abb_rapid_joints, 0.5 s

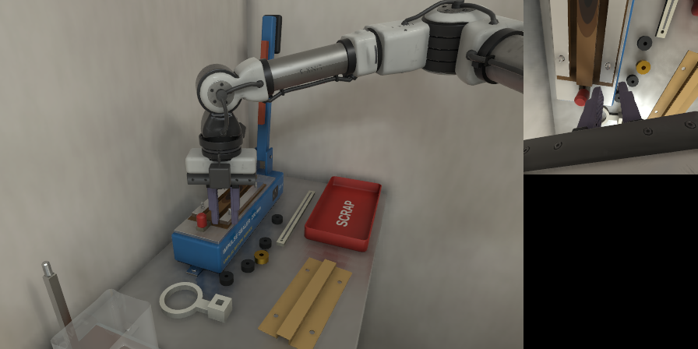R joints 39 100 -100 98 -81 78 103, 761 80 98, 0 0 -100, -72 -69 0, 23. Torso joints 688. Base. Camera 345 405 428, 64 -64 -43, -71 -71 0
MoveAbsJ [39.2,100.4,-100.3,97.9,-81.1,78.4,102.9], vmax, fine, tool0;
g_MoveTo 23.3;
Set_torso [687.7];
Set_base [0.0,0.0,0.0];

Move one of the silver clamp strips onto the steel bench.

MoveAbsJ [38.6,99.5,-101.2,96.7,-81.9,77.7,102.4], vmax, fine, tool0;
